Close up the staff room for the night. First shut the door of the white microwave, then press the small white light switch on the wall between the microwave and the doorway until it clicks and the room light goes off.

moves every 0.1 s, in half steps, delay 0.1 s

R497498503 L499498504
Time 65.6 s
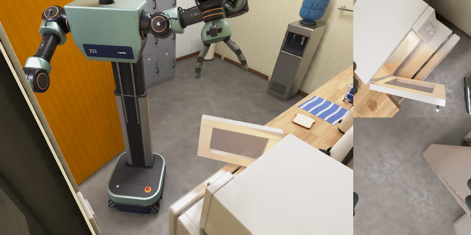C539 R351643371500600500599500490126t500425646i512574647m488574647e359612446 L537580410521590462407530520126t500575645i512426647m488426647e561550500

L497500503
L492506501500500503500
L484516494499500507500
L476528487498500511500
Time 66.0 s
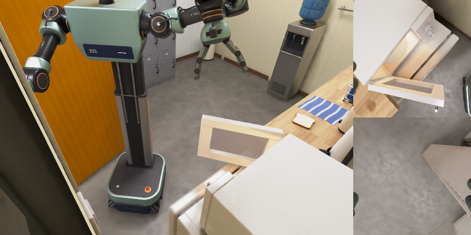C539 R351643371500600500599500490126t500425646i512574647m488574647e359612446 L536582409519591462406528520126t500575645i512426647m488426647e560549500

L466542484497502516500
L457554479499502520500
L449564477500498527500
L438572480499496531500
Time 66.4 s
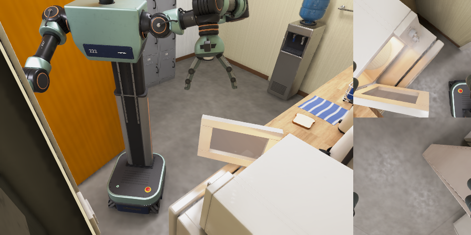C539 R351643371500600500599500490126t500425646i512574647m488574647e359612446 L528592405508592462403516520126t500575645i512426647m488426647e561553497

L427580484500496537500
L421586487503492542500
L417590492505488546500
L412590500506484551500
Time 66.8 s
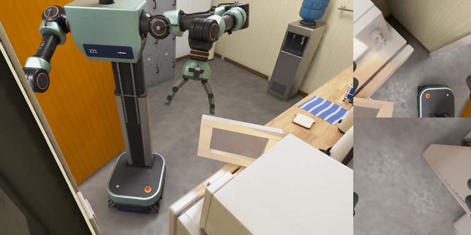C539 R351643371500600500599500490126t500425646i512574647m488574647e359612446 L512610401483591463402487515126t500575645i512426647m488426647e562560492

L411586508508482555500e506560490
L413582515512478556500e504548495
L417578523515472558500e501554498
L420570528517466560500e500562506
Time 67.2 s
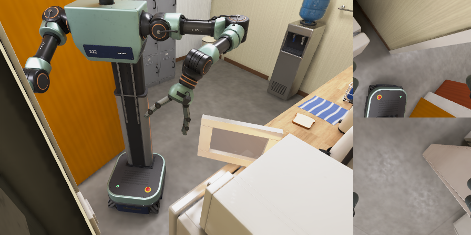C539 R351643371500600500599500490126t500425646i512574647m488574647e359612446 L490631402449579466418444494126t500575645i512426647m488426647e563575489

L431562530520462560500e499562513
L440558533523458559500e499564523
L453548533524458555500
L464544535527454555500
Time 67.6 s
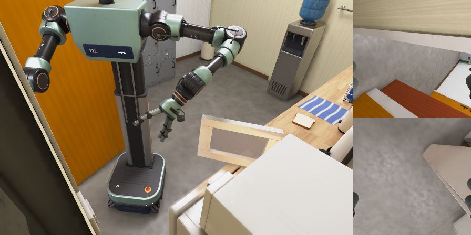C539 R351643371500600500599500490126t500425646i512574647m488574647e359612446 L477643407431561460450421466126t500575645i512426647m488426647e563585492

L480540533526454552500
L491536532526452549500
L499532531526454544500
L509530532524456539500
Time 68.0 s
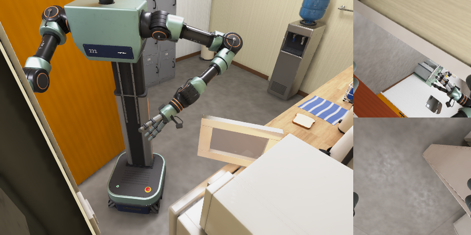C539 R351643371500600500599500490126t500425646i512574647m488574647e359612446 L473651413429543445499420440126t500575645i512426647m488426647e562595501

L516528530522456535500
L522526530521458531500
L526524528517462526500
L526522528516468522500
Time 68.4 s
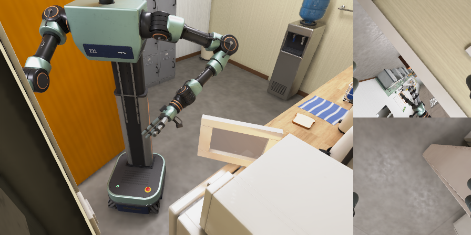C539 R351643371500600500599500490126t500425646i512574647m488574647e359612445 L477658418439536429539436434126t500575645i512426647m488426647e560600512

L525518527513472519500
L521514521510476516500
L517510517506482511500
L512508513505488507500
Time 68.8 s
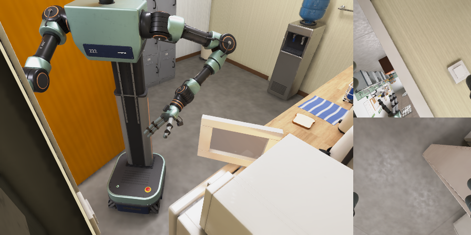C539 R351643371500600500599500490126t500425646i512574647m488574647e359612445 L483662423450535420562450440126t500575645i512426647m488426647e559601520

L506502508503494503500
hold
hold
hold
